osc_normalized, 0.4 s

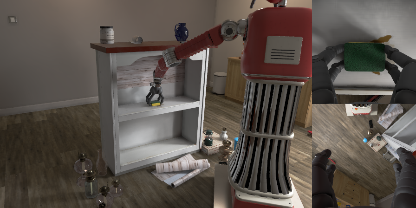R 470 27 1183, 0 0 -100, 0 100 0, 126, tips 18 -74 147, 18 74 147, -18 74 147, -18 -74 147. L 398 731 485, 17 16 -97, 68 -73 0, 73, tips 18 44 147, 18 -44 146, -18 -42 146, -18 47 146. Camera -1359 294 1082, 92 22 -32, 24 -97 1

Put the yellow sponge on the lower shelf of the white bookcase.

[0.000, 0.000, 0.000, 0.000, 0.000, 0.000, -1.00, 0.000, 0.000, 0.000, 0.000, 0.000, 0.000, 0.000, 0.000, 0.000, 0.000, 0.000, 0.000, -0.051, 0.203, 0.000, 0.000, 0.000, 0.000, -0.11, 0.000, 0.000, 0.000, 0.000, 0.000, 0.000, 0.000, 0.000, 0.000, 0.000, 0.006, 0.000]
